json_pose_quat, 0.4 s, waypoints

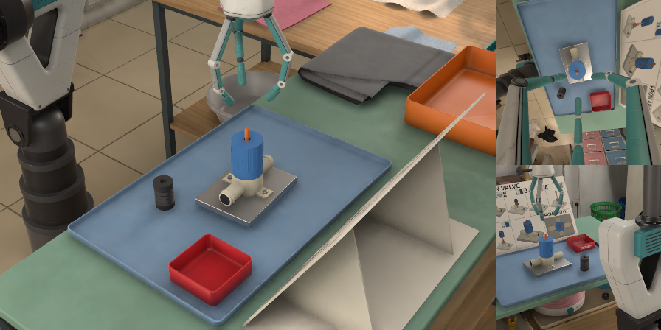R 511 26 227, -1 0 -100, 71 -70 0, 61, tips 0 -36 199, 32 18 199, -32 18 199. Camera 1081 -842 843, -44 67 -59, 84 54 -1
{"arm": {"position": [0.511, 0.026, 0.227], "rotation": [0.000, 0.922, 0.387, -0.004], "gripper": 0.061, "thumb": [0.000, -0.036, 0.199], "index": [0.032, 0.018, 0.199], "middle": [-0.032, 0.018, 0.199]}}

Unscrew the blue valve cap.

{"arm": {"position": [0.508, 0.031, 0.206], "rotation": [0.002, 0.989, 0.150, -0.001], "gripper": 0.068, "thumb": [0.000, -0.040, 0.200], "index": [0.035, 0.020, 0.200], "middle": [-0.035, 0.020, 0.200]}}
